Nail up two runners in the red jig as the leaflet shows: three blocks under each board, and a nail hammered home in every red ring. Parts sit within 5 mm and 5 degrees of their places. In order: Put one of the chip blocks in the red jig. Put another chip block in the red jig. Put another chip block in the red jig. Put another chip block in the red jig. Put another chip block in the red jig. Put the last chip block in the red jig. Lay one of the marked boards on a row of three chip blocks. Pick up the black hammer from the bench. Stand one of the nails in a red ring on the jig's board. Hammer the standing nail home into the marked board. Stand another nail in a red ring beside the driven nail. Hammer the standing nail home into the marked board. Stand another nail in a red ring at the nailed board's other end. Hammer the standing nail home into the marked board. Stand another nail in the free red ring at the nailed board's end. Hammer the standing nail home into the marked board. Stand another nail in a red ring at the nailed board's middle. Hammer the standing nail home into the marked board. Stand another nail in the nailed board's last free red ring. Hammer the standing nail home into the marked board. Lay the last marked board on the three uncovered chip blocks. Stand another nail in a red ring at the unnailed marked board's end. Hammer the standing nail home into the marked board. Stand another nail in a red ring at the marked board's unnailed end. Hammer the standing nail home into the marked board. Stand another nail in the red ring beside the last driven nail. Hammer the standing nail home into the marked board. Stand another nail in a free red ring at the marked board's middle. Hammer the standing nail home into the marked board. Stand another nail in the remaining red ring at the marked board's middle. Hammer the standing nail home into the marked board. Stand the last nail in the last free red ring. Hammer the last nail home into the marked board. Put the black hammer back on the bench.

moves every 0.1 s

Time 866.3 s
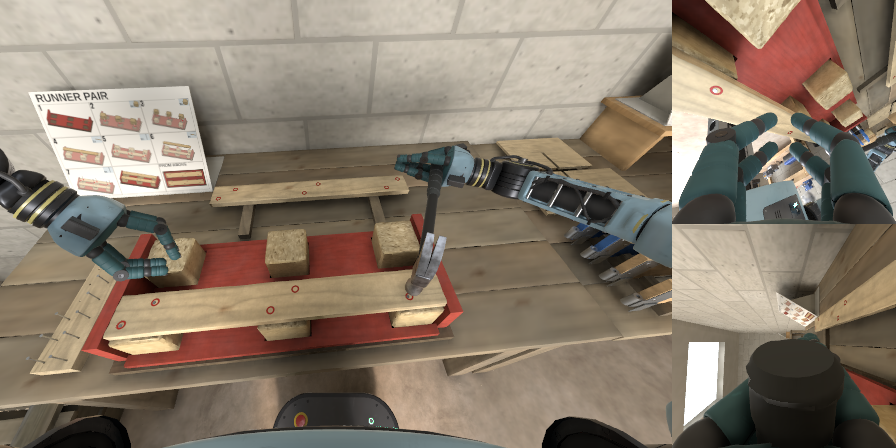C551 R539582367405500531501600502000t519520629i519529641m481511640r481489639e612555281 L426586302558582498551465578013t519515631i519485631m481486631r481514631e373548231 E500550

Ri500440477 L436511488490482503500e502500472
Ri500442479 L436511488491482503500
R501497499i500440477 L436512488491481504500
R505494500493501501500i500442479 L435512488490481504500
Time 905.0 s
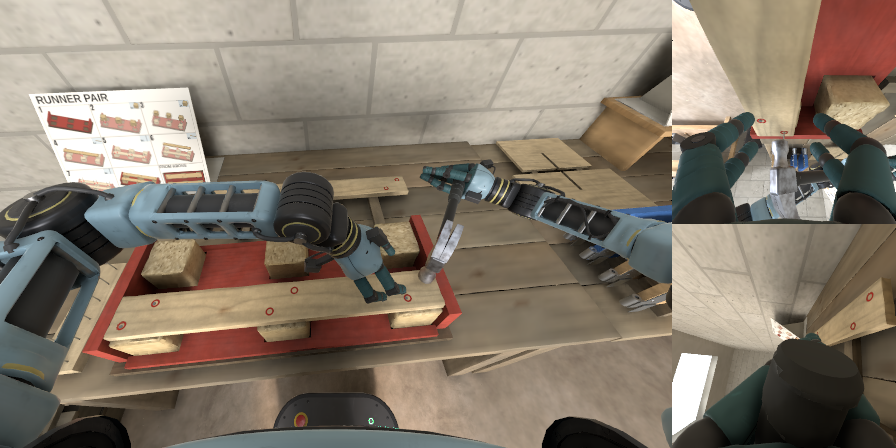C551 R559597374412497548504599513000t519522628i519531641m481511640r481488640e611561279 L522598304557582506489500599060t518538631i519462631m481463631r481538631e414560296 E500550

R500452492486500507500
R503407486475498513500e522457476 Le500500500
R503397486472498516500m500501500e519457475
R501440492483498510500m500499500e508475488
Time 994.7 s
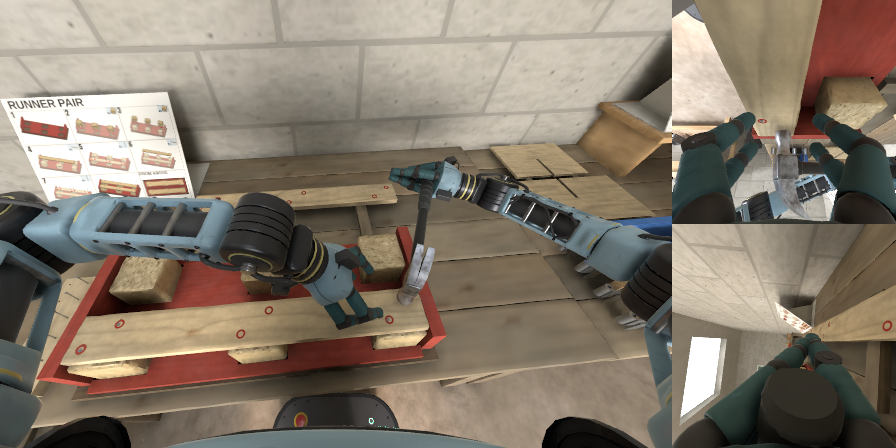C551 R537595370405495531499599513000t519522628i519531641m481507639r481489640e607568282 L511596293557582507489500599059t518537631i519462631m481462631r481537631e404559291 E500550

R501460494485500504500m500491498e514479492
R506386483463497512500m500501500e532443479
R503440489482499506500m500505501e517471490
R496549503514501494500e481526514
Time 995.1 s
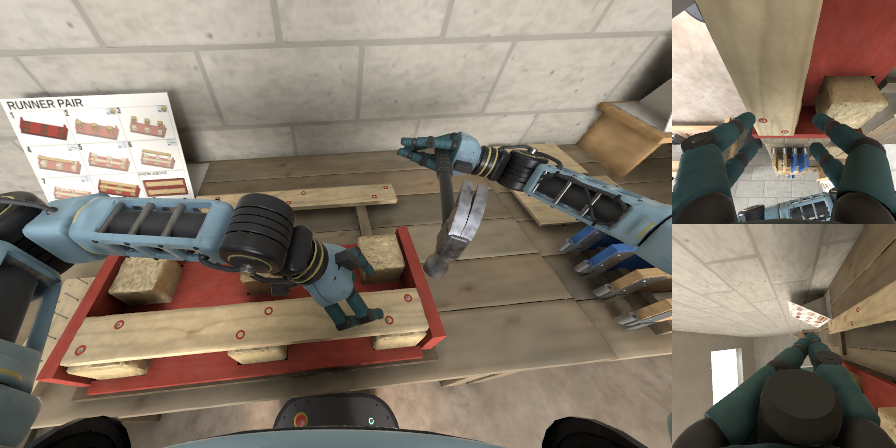C551 R539575368405494531492599493000t519522628i519531641m481510640r481489640e614559279 L511596293557582507489499599059t518537631i519462631m481462631r481537631e404559292 E500550

R493601511527503488500m500495499e469549521
R495566508518502493500m500501500e479533513
R501460495487500504500m500497499e514480491
R506386484464498512500m500502500e531446481
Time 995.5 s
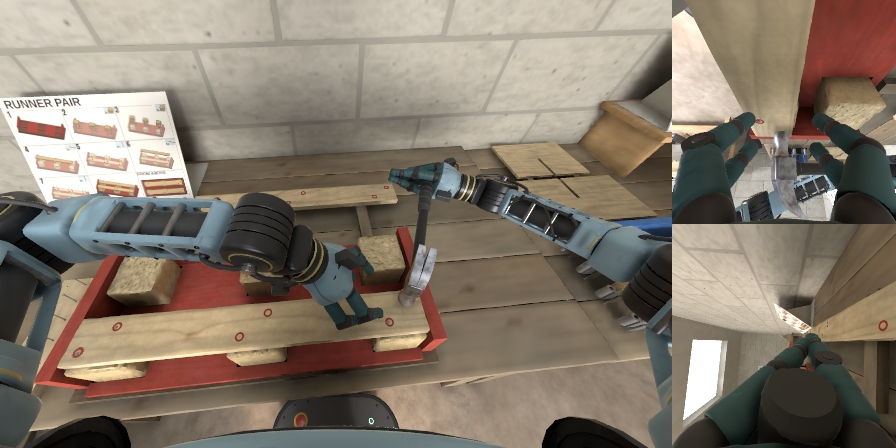C551 R538587369405495531496600503000t519522628i519530641m481511640r481489640e608568281 L511596293557582506489500599059t518537631i519462631m481462631r481537631e404559290 E500550

R503440489483499505500e517471490
R496549503515501494500m500497500e481525514
R493601510528502489500m500494499e468549521
R495565508518502493500m500497500e479532514
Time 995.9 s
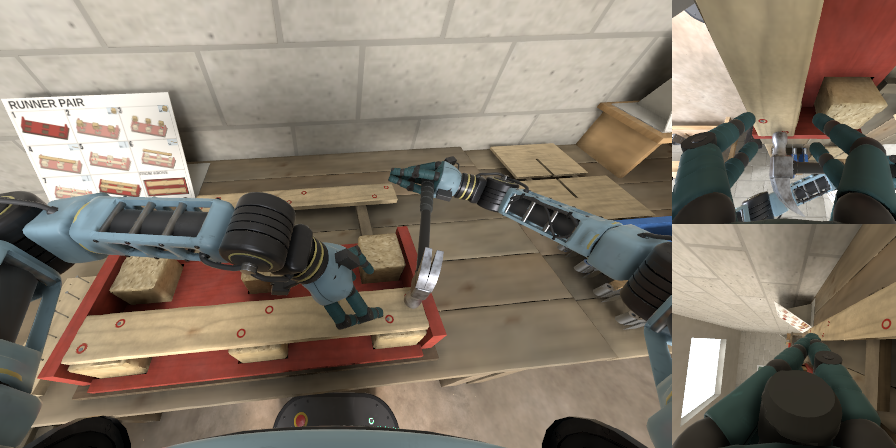C551 R538595370405495531499599512000t519522628i519531641m481512640r481489640e607568283 L511596294557582507489500599059t518537631i519462631m481462631r481537631e404559291 E500550

R501460496487500504500e513480493
R505385484464498511500e532445480
R503438489483499506500e517472490
R496548501514501495500m500490499e482525512
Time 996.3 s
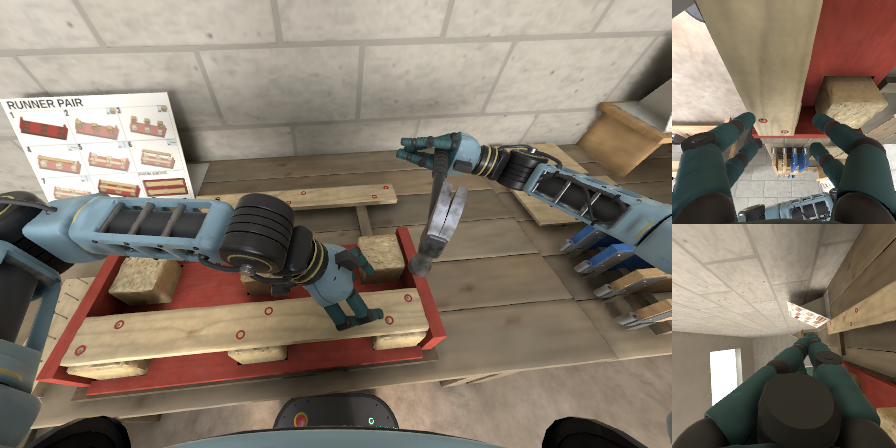C551 R539575368405495531493599493000t519522628i519531641m481514640r481489640e614559280 L511596293557582507489499599059t518537631i519462631m481462631r481537631e404559292 E500550

R493601510527502489500m500491498e468549521
R495566508518502493500m500497499e479532513
R502460496487500504500e514480491
R505385484465498512500m500501500e532446480
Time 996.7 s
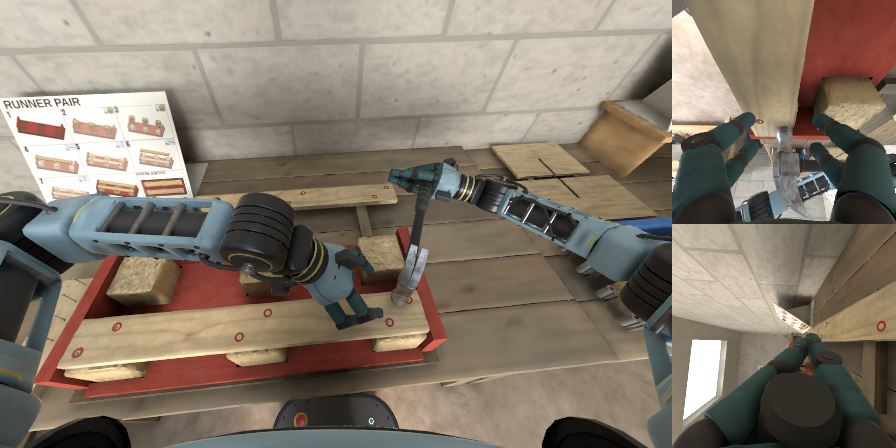C551 R538588369405496531496600502000t519522628i519531641m481512640r481489640e607568281 L511596293557582506489500599059t518537631i519462631m481462631r481537631e404559290 E500550

R503438489483499506500e517471490
R496547502515502495500i499444482m500491499e482525513
R493600510527503489500e468548522
R495565508518502493500m500498500e479533513
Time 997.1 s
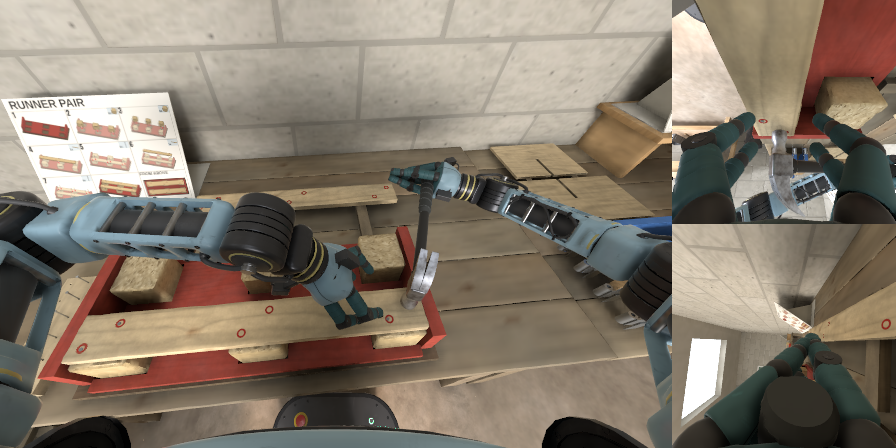C551 R538596370405495531499599512000t519522628i519531641m481510640r481489640e607568283 L511596294557582507489500599059t518537631i519462631m481462631r481537631e404559291 E500550

R502460496487499504500e513480492
R506385484464497512500e532445480
R504438489483499505500m500501500e517472491
R496547502514502494500e483525512
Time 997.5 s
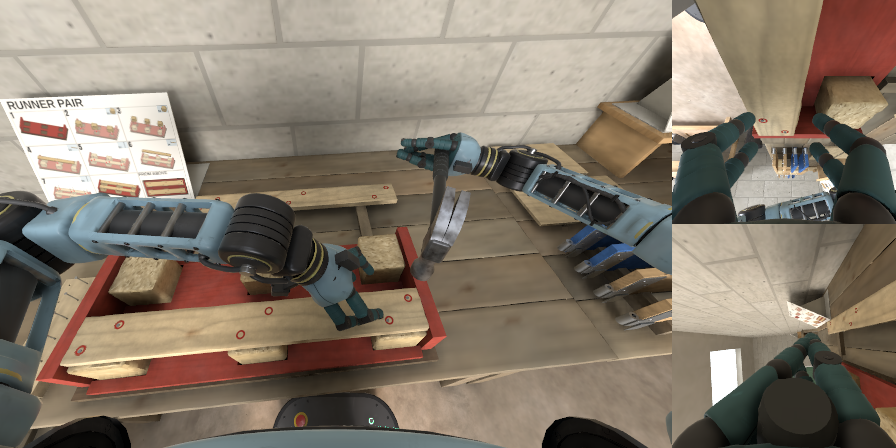C551 R539576368405495531493600493000t519522628i519530641m481515640r481489640e613559280 L511596293557582507489499599059t518537631i519462631m481462631r481537631e404559292 E500550

R493600510527503489500m500492499e468549522
R495570509519502493500i499444482m500497499e477534513
R501500500493501500500i499444482e502496501
R505456492474500503500i499444482
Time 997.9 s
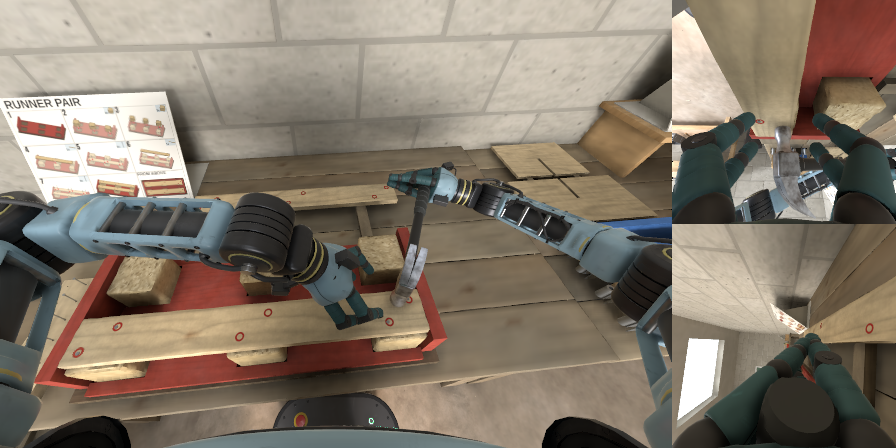C551 R538595370405497532499600505000t519522628i519531641m481511640r481489640e606570282 L511596293557582506489500599059t518537631i519462631m481462631r481537631e404559290 E500550

R506451491474499503500i499444482m500501500
R504470494i499444482m500501500
Rm500495499
Ri499444482m500494499
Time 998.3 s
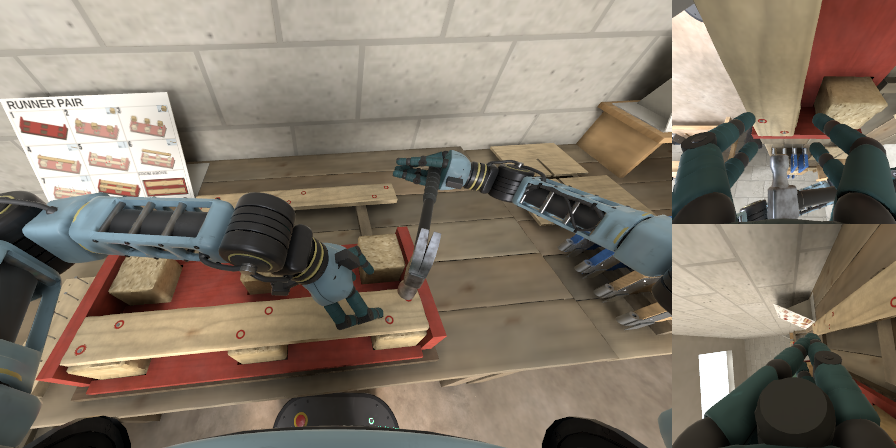C551 R539586369405500531497600490000t519522628i519530641m481520641r481489640e611562281 L511596293557582507489500599059t518537631i519462631m481462631r481537631e404559291 E500550

R499498500496500501500i499444482
Ri499444482m500489498 Lt500496500i500504500m500504500r500496500
Ri499444482m500489498 L500498499501503500500t500494500i500509499m500509499r500491499
Ri499444482m500489498 L501496501503506500500t500497500i500503500m500503500r500497500
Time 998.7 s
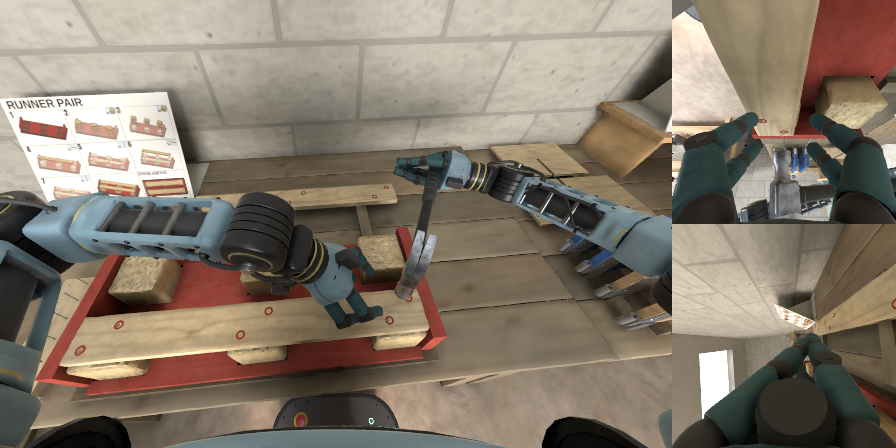C551 R540585369405500531497600491000t519522628i519530641m481515640r481489640e611563281 L511596293557582506490499600050t518533631i519467631m481467631r481533631e404559291 E500550

Ri499444482m500489498 L503494505506511499500t500492499i500512498m500512498r500488498
Ri499444482 L505491507509515499500t500500501i500499500m500499500r500501500
Ri499444482m500490498 L507490508510518498500
Ri499444482 L507489508511519498500t500503501m500495501r500505501
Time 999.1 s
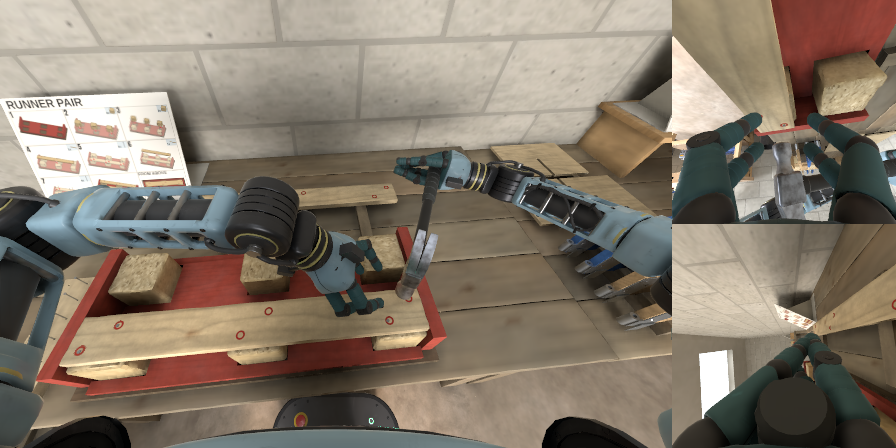C551 R539586369405500531497600491000t519522628i519530641m481513640r481489640e611563281 L513593296559581503509490599047t518532631i519469631m481469630r481531631e405558292 E500550

Ri499444482m500490498 L507489509511519498500
Ri499444482 L507488509512520498500
Ri499444482m500490498 L507488509512520498500
Ri499444482m500489498 L507488508512520499500
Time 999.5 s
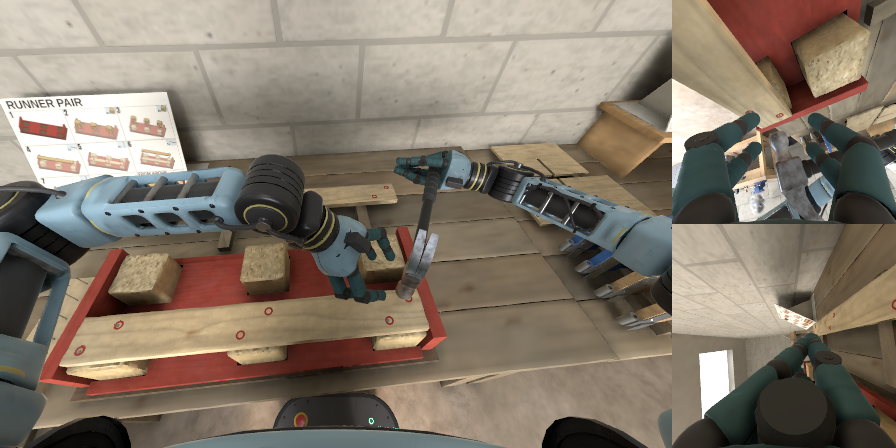C551 R539585369405500531497600491000t519522628i519530641m481512640r481489640e611563281 L516589300561579500532476592049t518533632i519467631m481467631r481533631e407557293 E500550

Ri499444482 L507489509511519499500
Ri499444482m500488498 L507489508511519498500
Ri499444482m500486497 L507489509511519498500
Ri499444482 L507489508511520498500
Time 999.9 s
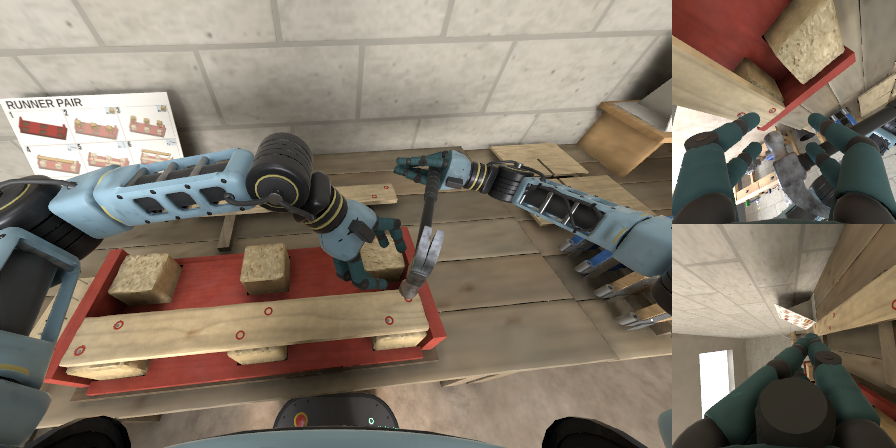C551 R539585369405499531497600491000t519521628i519530641m481513640r481489640e611563280 L519585303561579496552464578049t518533632i519467631m481467631r481533631e410556295 E500550

Ri499444482m500487497 L507489509511520498500
Ri499444482 L507488509511520498500
Ri499444482m500487497 L507488509511519498500
Ri499444482 L507488509512519498500
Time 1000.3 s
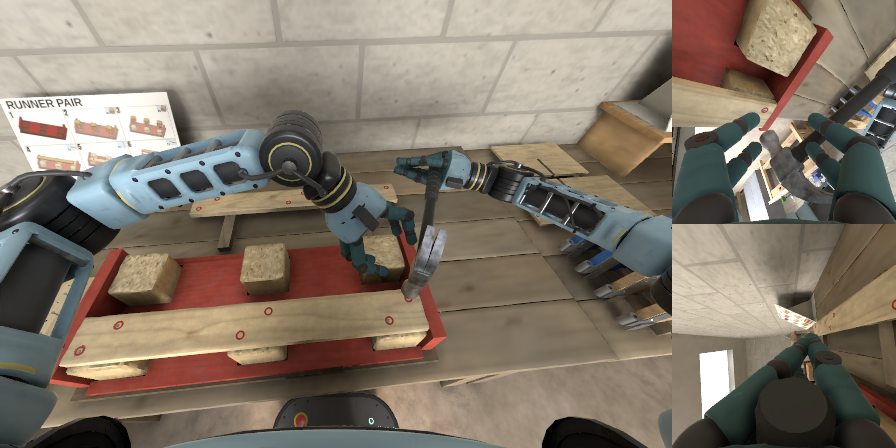C551 R539585369405499531497600491000t519521628i519530641m481512640r481489640e611563280 L522581306561579491568454557049t518533632i519467631m481467631r481533631e414556297 E500550

Ri499444482 L507488508512519498500
Ri499444482m500487497 L507489508512519499500
Ri499444482 L507489508511519499500
Ri499444482 L507489509511520498500
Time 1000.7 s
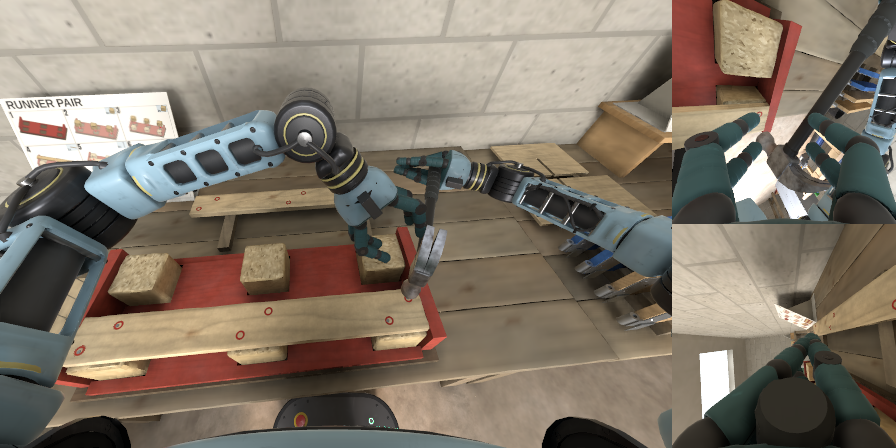C551 R539585369405499531497600491000t519521628i519530641m481513640r481489640e611563280 L524578310559580488578447533049t518533632i519467631m481467631r481533631e419554299 E500550

Ri499444482 L507488509511520498500
Ri499444482 L507488509511519498500
Ri499444482m500486496 L507488508511519498500
Ri499444482 L507488508512519498500
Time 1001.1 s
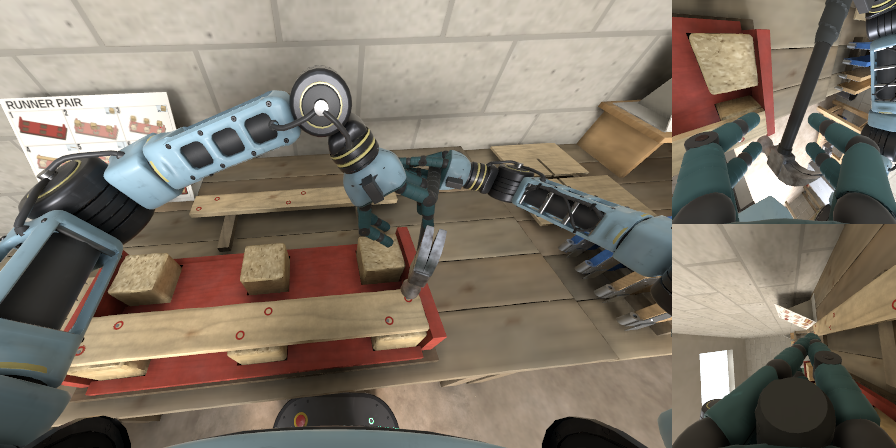C551 R539585369405499531497600491000t519521628i519530641m481510640r481489640e611563280 L527574313557580484582443506049t518533632i519467631m481467631r481533631e425553301 E500550

Ri499444482 L507488508512520498500
R499497499i499444482m500487496 L508490508511519499500
R499490500496498498500i499444482m500486495 L511497506510517499500
R500482503497496496500i499444482 L514506502508513499500
